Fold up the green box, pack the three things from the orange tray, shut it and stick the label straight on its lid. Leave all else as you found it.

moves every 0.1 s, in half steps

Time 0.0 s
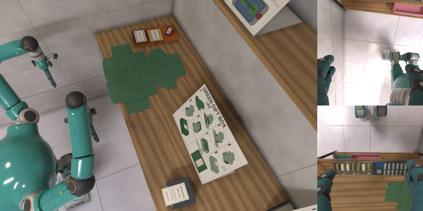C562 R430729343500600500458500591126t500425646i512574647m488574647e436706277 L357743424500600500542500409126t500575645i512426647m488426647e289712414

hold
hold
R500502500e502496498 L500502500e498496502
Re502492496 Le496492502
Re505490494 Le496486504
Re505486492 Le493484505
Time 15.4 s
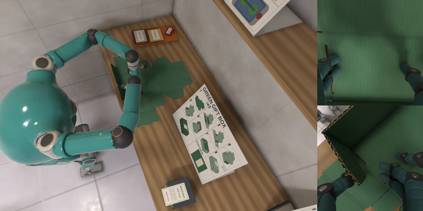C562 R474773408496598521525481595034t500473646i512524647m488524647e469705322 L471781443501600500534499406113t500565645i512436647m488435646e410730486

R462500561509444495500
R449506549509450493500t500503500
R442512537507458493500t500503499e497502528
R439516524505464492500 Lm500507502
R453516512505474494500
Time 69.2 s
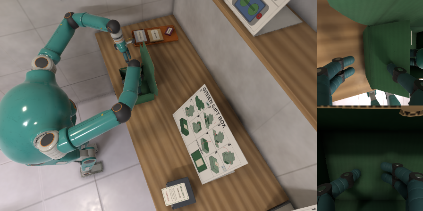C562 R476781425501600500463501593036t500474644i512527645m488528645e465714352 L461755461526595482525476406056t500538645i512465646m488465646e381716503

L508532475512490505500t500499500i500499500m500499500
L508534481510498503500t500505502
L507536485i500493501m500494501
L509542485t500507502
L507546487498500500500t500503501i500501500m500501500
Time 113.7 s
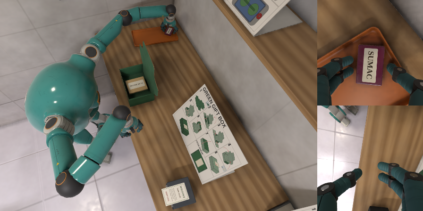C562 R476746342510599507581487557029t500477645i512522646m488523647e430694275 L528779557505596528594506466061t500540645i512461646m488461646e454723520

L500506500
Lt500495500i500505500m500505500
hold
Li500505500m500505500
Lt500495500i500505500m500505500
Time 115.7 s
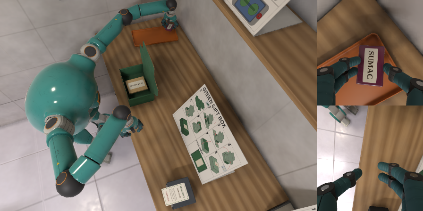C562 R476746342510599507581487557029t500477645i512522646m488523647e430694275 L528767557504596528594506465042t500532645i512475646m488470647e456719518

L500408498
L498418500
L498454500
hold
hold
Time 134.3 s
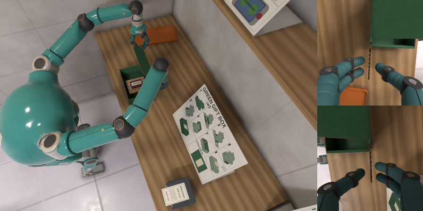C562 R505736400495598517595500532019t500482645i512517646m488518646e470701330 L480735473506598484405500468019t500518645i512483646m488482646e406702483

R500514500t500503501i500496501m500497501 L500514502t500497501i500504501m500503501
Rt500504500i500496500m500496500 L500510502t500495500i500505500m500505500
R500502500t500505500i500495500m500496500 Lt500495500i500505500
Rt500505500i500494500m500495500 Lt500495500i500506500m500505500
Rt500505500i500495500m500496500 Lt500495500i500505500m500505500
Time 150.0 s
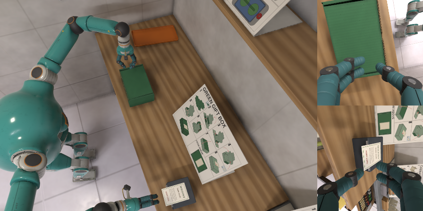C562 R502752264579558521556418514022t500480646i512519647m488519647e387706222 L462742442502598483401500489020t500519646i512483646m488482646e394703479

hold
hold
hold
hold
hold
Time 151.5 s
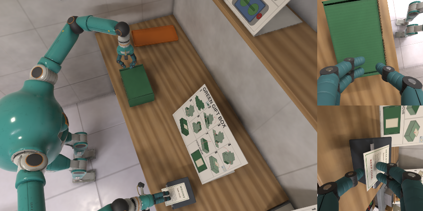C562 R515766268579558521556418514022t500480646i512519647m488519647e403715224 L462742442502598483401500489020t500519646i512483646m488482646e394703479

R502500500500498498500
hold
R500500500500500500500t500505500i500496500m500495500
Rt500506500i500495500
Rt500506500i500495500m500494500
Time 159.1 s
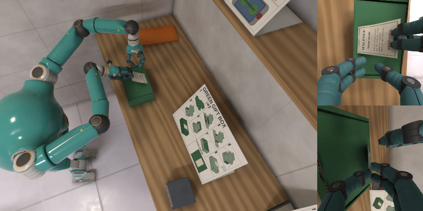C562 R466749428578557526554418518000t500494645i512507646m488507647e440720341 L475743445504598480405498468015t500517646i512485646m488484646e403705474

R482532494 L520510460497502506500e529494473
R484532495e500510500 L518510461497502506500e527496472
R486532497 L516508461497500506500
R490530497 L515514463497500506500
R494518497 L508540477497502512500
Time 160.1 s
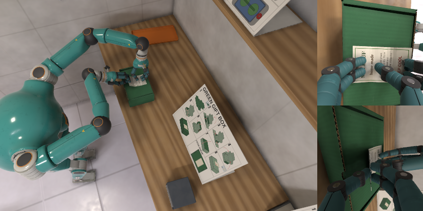C562 R462758427578557526554418518000t500494645i512507646m488507647e441725341 L479760433491596475406483470015t500517646i512485646m488485646e413711467

L500518500
hold
Lm500495503
Lm500494504
Rt500505498i500494497m500493497 Lm500493505
Rt500502499i500498499m500498499 Lm500492505
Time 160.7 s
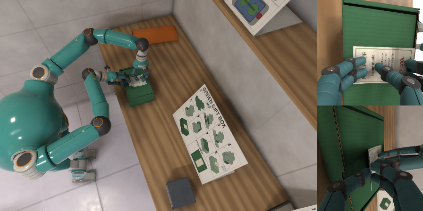C562 R462758427578557526554418518000t500494645i512507646m488507647e441725341 L480760433491597475406484470013t500517646i512485646m488488644e413711467

Rt500499500i500501500m500501500 Lm500491505
Rt500498500i500502500m500502500 Lm500490505
Rt500496500i500504500m500503500
Rt500495500i500505500m500505500 Lm500489505
Rt500490500i500507500m500507500 Lm500488505
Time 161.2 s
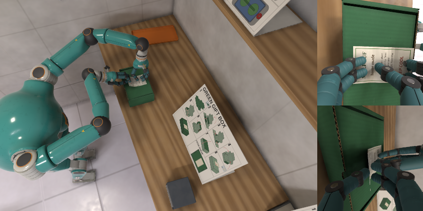C562 R462758427578557526554418518003t500490645i512510646m488510647e441725341 L480760433491597476406484470014t500517646i512485646m488488645e413711467

Rt500490500m500506500 Lm500487505
Rt500491500 Lm500486506
hold
Lm500485506
Lm500484506
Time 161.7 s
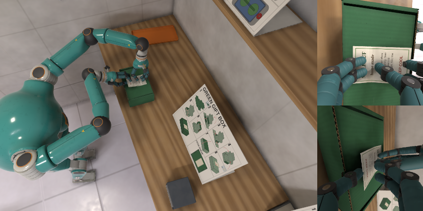C562 R462758427578557526554418518020t500479645i512516646m488516647e441725341 L479760433491597476406484470014t500517646i512485646m488488646e413711467

Rt500501500
R496500500t500502500 Lm500483505
R492500497 Lm500482505
R488500497t500503500
R484500495 Lm500481505
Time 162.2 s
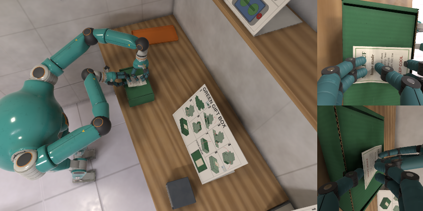C562 R461758426578557526554418518018t500481646i512516646m488516647e441725341 L479760433491597475406484470014t500517646i512485646m488488646e413711467

R478500494t500503500 Lm500480506
R476498494t500502499 Lm500478506
R474498494 Lm500478506
R476500494 Lm500478505
R486500497 Lm500478505
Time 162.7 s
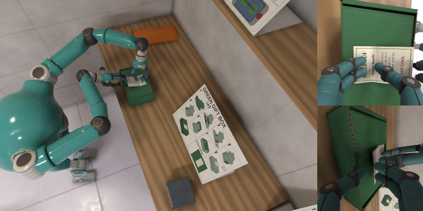C562 R455758424578557526554418518015t500484645i512516646m488516647e441725341 L479760432491597475406484470014t500517646i512485646m488487646e413711467

Rt500499500 Lm500477505
hold
Lm500477505
Lm500476505
hold
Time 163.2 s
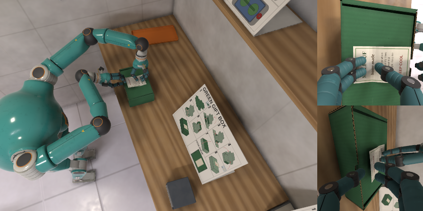C562 R454758424578557526554418518016t500483645i512516646m488516647e440725341 L479760432491597475406484470015t500517646i512485646m488485646e413711467

R504502502
R504504502 Lm500476505
hold
Lm500476506
Lm500475506
hold
R490496495 L502510502500500498500
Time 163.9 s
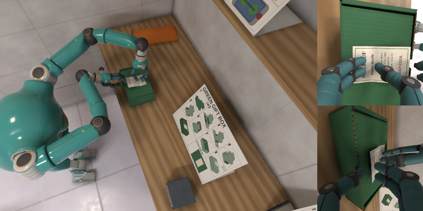C562 R454758424578557526554418518016t500483645i512516646m488516647e440725341 L479760432491597476406484470015t500517646i512485646m488485646e413711467

R469486487e498488502 L500494502503498494500
R469480471498498504500t500491500i500509500m500509499e505480488 L490484497503498488500m500475505
R491478447497498512500t500483500i500517500m500517499e522468454 L469484489503498484500m500483502
R509478430498498518500t500476500i500525500m500525500e528450432 L457492486503498484500m500500499
R513476427496500520500t500476500i500525500m500525500e527444422 L457506484503498484500m500517496
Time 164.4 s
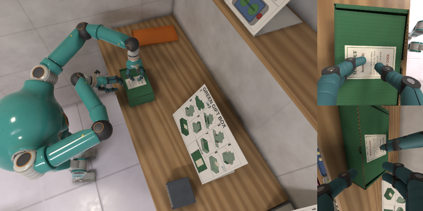C562 R451753411572564527561424520053t500464646i512534647m488534647e444718333 L472757430503598480405497468026t500517646i512485646m488464651e405708473

R513478429496500520500e523466426 L469522489503500490500m500521496
R513476429496498520500 L486530497m500517496
R515482429496498520500m500504500 L498528500
R515480429496500520500
R515478429496500520500 L494506499m500502501
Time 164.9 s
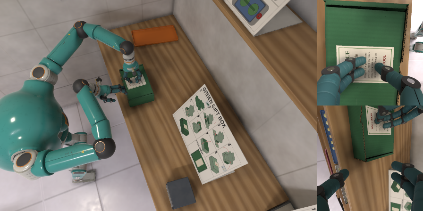C562 R454746392558577525574437523079t500452645i512547646m488547646e450713312 L470761429508598481405501468016t500517646i512485646m488482646e401709477

R515478429496498520500 L488490497m500503501
R513480429496498520500e503492428 L478480494
R513478429496498520500 L463478488m500501500
R509482447497498514500 L459492486
R506494474497500508500 L467510489
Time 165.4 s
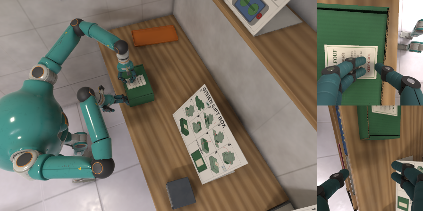C562 R457741375545586524582450526079t500452645i512547646m488548647e451713293 L462758426507598481405500468015t500517646i512485646m488485647e397707479

L480520494
L492526499
L498520500
hold
L498500500m500499501
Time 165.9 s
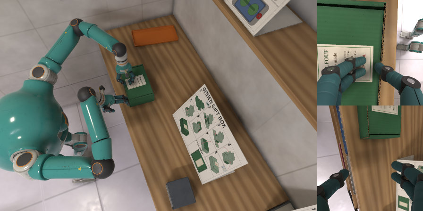C562 R457741375545586523583450526079t500452645i512547646m488548647e451713292 L460761426507598481405500468015t500517646i512485646m488485646e395708480

R500500500 L498482498
L498454502m500499501
L497424506e493472493
L490420525500500498500t500508500i500491500m500492500
L477440556504498496500t500517500i500483500m500484500
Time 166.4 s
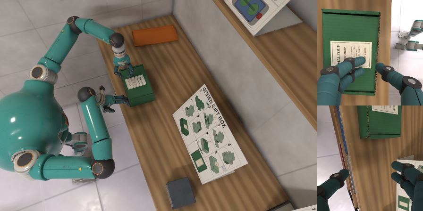C562 R457741374545586523583450526079t500452645i512547646m488548647e451713293 L458745430508598481405501468023t500521646i512481647m488480647e393703479

L466462579506498497500t500524500i500476500m500477500
L464474585506500497500t500525500i500475500m500475500
R500502500 L464476587506500497500i500482500
L464478587506500499500
L464478587506500499500
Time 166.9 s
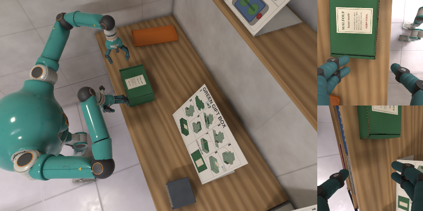C562 R457742375545586523583450526079t500452645i512547646m488548647e451713292 L448738453511599487406506467077t500548646i512454647m488454647e377704486

L464478587506500497500
L472484568
L485494533502498500500
L497500506
L502500498502500500500
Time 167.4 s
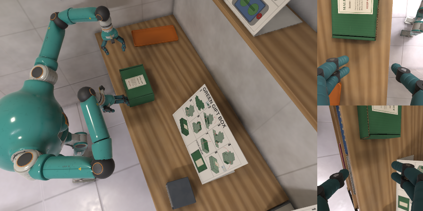C562 R457742374545586523583450526079t500452645i512547646m488548647e451713292 L443735465512599489406508467078t500549646i512453647m488453647e369705489

hold
hold
hold
R498498500
hold
hold
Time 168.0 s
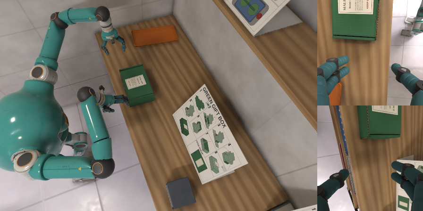C562 R457741375545586523583450526079t500452645i512547646m488548647e451713293 L443735465513599490406509467078t500549646i512453647m488453647e369705489

hold
hold
hold
hold
hold
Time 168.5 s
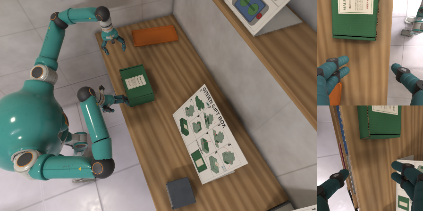C562 R457741375545586523583450526079t500452645i512547646m488548647e451713293 L443735465513599490406509467078t500549646i512453647m488453647e369705489

hold
hold
hold
hold
hold
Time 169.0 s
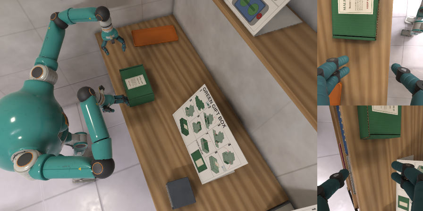C562 R457741375545586523583450526079t500452645i512547646m488548647e451713293 L443735465513599490406509467078t500549646i512453647m488453647e369705489

done
